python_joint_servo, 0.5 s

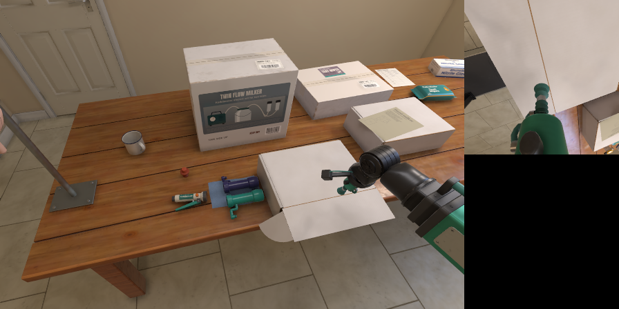R joints -14 88 9 3 0 -74 -76, 571 125 197, 23 5 -97, 97 0 23, 40. Torso joints 661. Camera 231 538 831, 66 -14 -74, -22 -98 -1
arm.servo_j([-0.238, 1.536, 0.009, 0.003, -0.007, -1.300, -1.333])
arm.gripper.move(0.040)
torso.move(0.661)

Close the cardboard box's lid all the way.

arm.servo_j([-0.239, 1.632, 0.006, 0.003, -0.011, -1.059, -1.330])
